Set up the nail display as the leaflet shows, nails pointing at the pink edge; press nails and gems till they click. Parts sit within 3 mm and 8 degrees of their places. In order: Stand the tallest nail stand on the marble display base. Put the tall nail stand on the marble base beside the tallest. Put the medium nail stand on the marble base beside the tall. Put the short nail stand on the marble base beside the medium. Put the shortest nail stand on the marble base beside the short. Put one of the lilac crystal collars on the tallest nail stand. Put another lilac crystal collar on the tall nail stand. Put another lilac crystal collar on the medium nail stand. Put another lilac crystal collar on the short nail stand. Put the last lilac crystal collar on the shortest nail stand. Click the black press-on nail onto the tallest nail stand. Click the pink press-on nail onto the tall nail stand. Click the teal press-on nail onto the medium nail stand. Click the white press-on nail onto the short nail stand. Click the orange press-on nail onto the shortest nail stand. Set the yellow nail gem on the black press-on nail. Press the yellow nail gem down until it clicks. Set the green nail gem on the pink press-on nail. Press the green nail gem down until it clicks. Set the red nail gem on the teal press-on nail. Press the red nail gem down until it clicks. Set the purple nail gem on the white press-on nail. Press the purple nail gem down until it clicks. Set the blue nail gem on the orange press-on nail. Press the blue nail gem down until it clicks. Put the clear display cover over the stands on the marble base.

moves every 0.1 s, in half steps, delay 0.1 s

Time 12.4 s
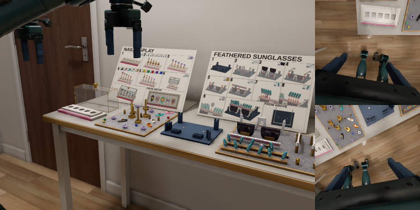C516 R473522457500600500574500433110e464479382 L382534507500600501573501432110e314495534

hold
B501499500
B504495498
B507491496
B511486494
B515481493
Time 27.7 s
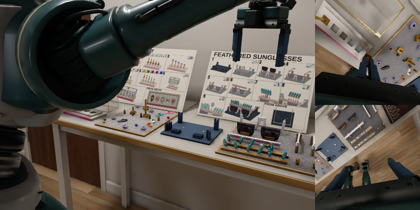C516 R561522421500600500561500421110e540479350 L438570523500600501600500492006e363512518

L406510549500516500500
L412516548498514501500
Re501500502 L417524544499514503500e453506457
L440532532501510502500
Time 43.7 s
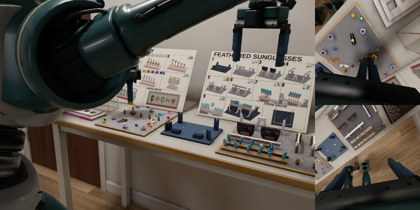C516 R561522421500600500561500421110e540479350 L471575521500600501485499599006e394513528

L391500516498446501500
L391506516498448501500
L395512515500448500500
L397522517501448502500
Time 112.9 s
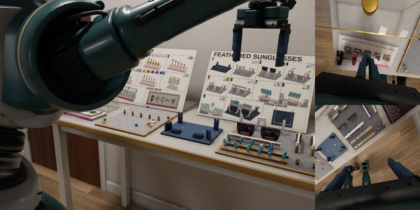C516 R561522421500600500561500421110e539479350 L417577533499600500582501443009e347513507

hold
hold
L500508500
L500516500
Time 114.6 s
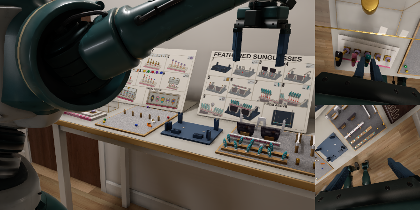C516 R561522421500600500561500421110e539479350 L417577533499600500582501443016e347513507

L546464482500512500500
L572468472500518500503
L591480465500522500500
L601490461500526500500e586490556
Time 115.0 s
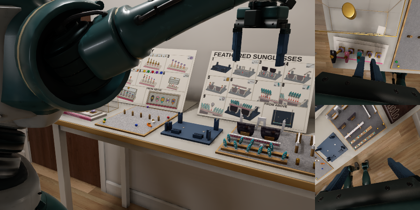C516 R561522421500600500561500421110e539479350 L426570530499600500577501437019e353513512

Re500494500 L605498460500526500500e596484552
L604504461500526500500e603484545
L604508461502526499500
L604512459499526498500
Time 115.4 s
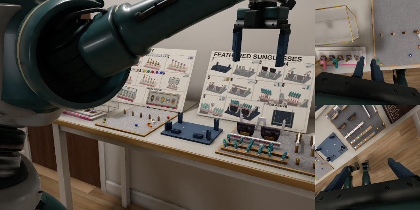C516 R561522421500600500561500421110e539479350 L447569521499600500564501423019e373510523

L603516460499526498500
L604518461499526498500
L604522461502526499500
L601526461502526499500
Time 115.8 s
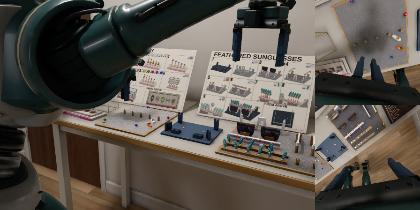C516 R561522421500600500561500421110e539479350 L467572514499600500550501413019e397510528

L598534463501524497500e604510488
L590542466499522498500e595512481
L563544476500516500500
L538542485500510500500
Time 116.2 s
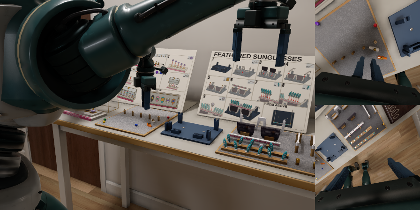C516 R561522421500600500561500421110e539479350 L490579505499600501532501405019e419512525

L515524497501504497500
L504510500
hold
hold
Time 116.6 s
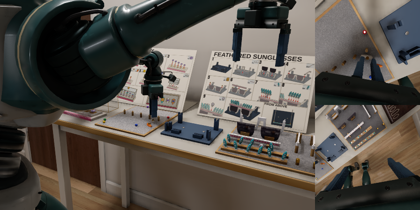C516 R561522421500600500561500421110e539479350 L496585503499600501527501404019e425515524

L498512501
L498524501
L500524500
L500514500
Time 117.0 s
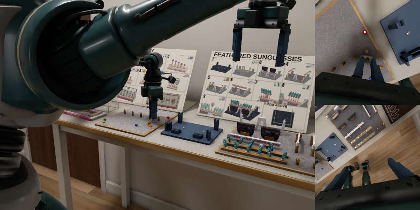C516 R561522421500600500561500421110e539479350 L495588503500600501527501404019e425516524

L500508500
L498504501500500500481
hold
hold
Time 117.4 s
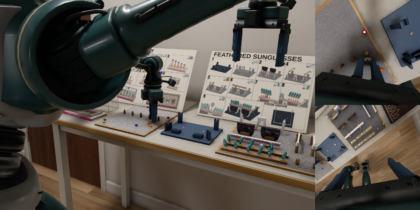C516 R561522421500600500561500421110e539479350 L496590503500600501527501404016e425517523

hold
L500498500
L498480501500496500500
L492462503500490500500
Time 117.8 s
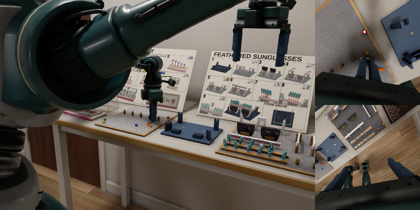C516 R561522421500600500561500421110e539479350 L495590503500600501527501404009e425517523

L472450511500474500500
L450450518500456500500
L434454524500442500500
L430462524500436500500
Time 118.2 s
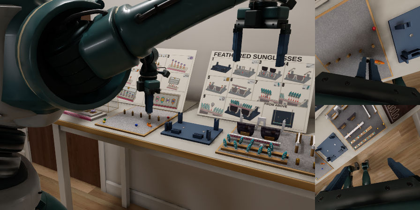C516 R561522421500600500561500421110e539479350 L491582505500600501540501408009e418513526

L430470524498434501500
L428476525498434501500
L428480525499434503500
L428482525501434502500
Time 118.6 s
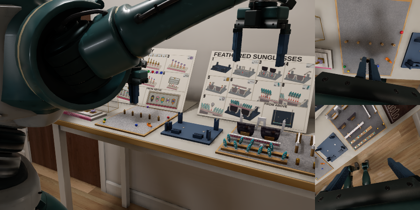C516 R561522421500600500561500421110e539479350 L474573511500600501581500442009e401511528

L428484525501434502500e424488492
L428486525500434500500
L428488525498434501500
L428490525498434501500
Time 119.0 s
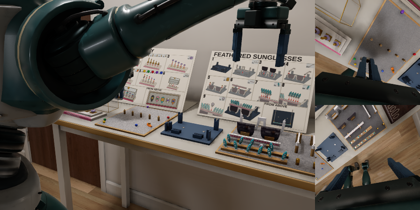C516 R561522421500600500561500421110e539479350 L459570516500600501599501487009e385509526

L426492526500434500500
L428494525501434502500
L428498525501434502500
L428504525498434501500
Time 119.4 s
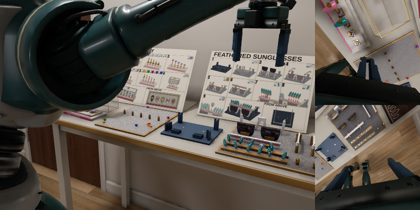C516 R561522421500600500561500421110e539479350 L444568521499600501594500535009e369511521

L431510526498436501500
L434518524500440500500
L452526517501456502500
L469530511501472502500
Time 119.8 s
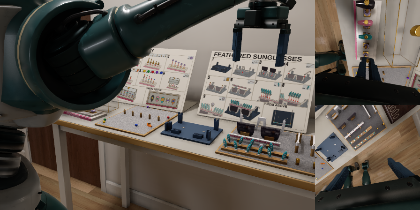C516 R561522421500600500561500421110e539479350 L429570527499600500567501574009e355513513

L484522505500486500500
hold
hold
hold
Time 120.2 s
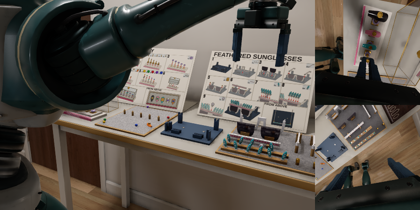C516 R561522421500600500561500421110e539479350 L424575528499600500557501582009e352513511

L502510499
L502520499500498500500
L500520500
L500514500
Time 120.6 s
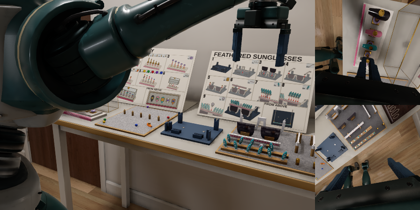C516 R561522421500600500561500421110e539479350 L424577528499600500556501583009e352513511

L500510500
L500510500
hold
hold
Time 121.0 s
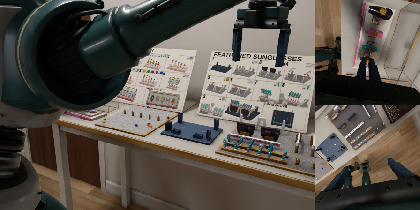C516 R561522421500600500561500421110e539479350 L424579528499600500556501583009e352513511

L500508500
L500514500
L500522500
L498526501
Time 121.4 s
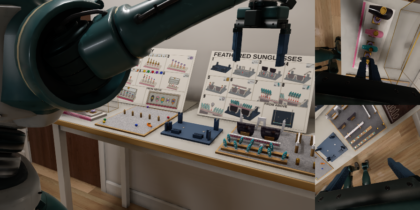C516 R561522421500600500561500421110e539479350 L424580528499600500556500583009e352513511

L500526500
hold
hold
L498514501
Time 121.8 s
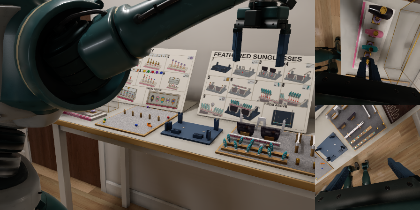C516 R561522421500600501561500421110e539479350 L424580528499600501556500583009e352513512

L498502501498500501510
L500500500498500501508
hold
hold
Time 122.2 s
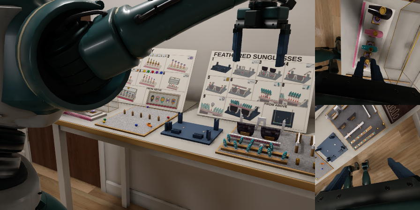C516 R561522421500600500561500421110e539479350 L424580528499600500556501583017e352513512

L500498500
L505484497500502500500
L515470493500504500500
L536466482500508500500
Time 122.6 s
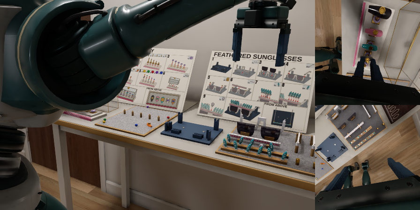C516 R561522421500600500561500421110e539479350 L425577527499600500557501582017e353513512

L560470468500514500500
L578480459500520500500
Re502500499 L588488455502522499500e584486546
L589498454500522500500
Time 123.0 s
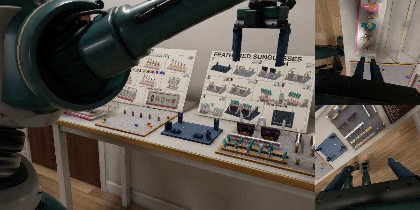C516 R561522421500600500561500421110e539479350 L439572521499600500566501575017e362512518

L591500453500522500500
L590506451499522498500
L591508453501522497500
L591512453499522498500
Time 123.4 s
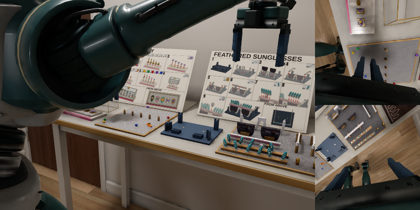C516 R561522421500600500561500421110e540479350 L458572511499600501577500563017e383510526

L589516454500522500500
L587520453500522500500e606502498
L588524452501522497500e600500492
L584530457501520497500
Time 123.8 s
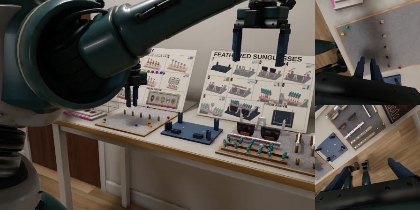C516 R561522421500600500561500421110e539479350 L477576501499600501587501550017e406511528

L575536461499518498500
L555540471499514498500
L531536485
L513522494502504499500
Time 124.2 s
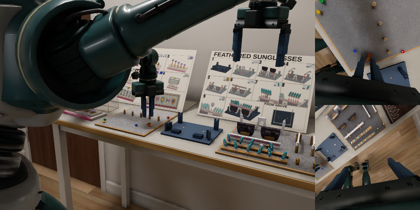C516 R561522421500600500561500421110e539479350 L491584493499600501592500539017e424514524

hold
L500500500500500500500
hold
L498502501
L498512501
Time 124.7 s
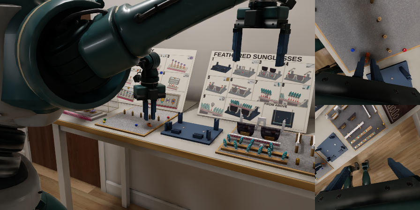C516 R561522421500600500561500421110e539479350 L492585493499600501592500539017e426515523

L498522501
L500522500
L500516500
L500508500
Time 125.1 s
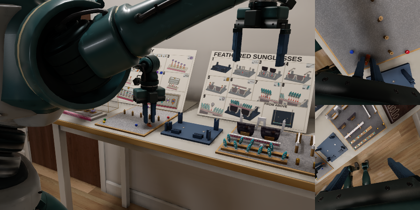C516 R561522421500600500561500421110e539479350 L492589493499600501592500539017e426517523

hold
hold
L500500500500500500483
hold
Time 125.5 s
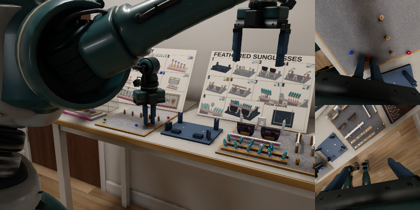C516 R561522421500600500561500421110e539479350 L492590493499600501592500539016e426518523

hold
hold
L500498500
L495482503500502500500
L485466510500508500500
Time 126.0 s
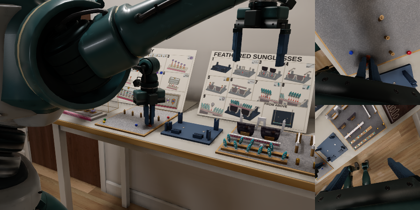C516 R561522421500600500561500421110e539479350 L492590493499600501592500539009e426518523

L463456519500518500500
L440456529500528500500
L427460535500534500500
L424468537498536501500
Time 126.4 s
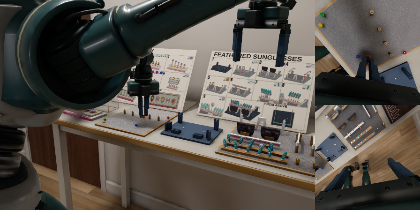C516 R561522421500600500561500421110e539479350 L485581497500600501596500527009e417513526

L424474537498538501500
L422476538500538500500
L424480537501536502500
L422484538501536502500
